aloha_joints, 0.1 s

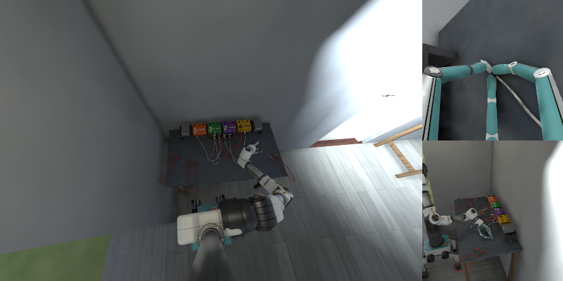R joints 6 43 -36 92 -14 -72 -82, 548 -514 11, 47 -60 -64, -40 51 -76, 9, tips 0 -18 200, 7 1 197, -8 3 197. Torso joints 481. Base. Camera 39 -19 1188, 47 -7 -88, -15 -99 0
[0.102, 0.744, -0.634, 1.602, -0.240, -1.259, -1.438, 0.05, 0.000, -0.018, 0.200, 0.007, 0.001, 0.197, -0.008, 0.003, 0.197, 0.481, 0.000, 0.000, 0.000]

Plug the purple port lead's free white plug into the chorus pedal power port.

[0.102, 0.744, -0.634, 1.602, -0.240, -1.259, -1.439, 0.00, 0.000, -0.018, 0.200, -0.004, 0.001, 0.193, 0.001, 0.003, 0.194, 0.481, 0.000, 0.000, 0.000]
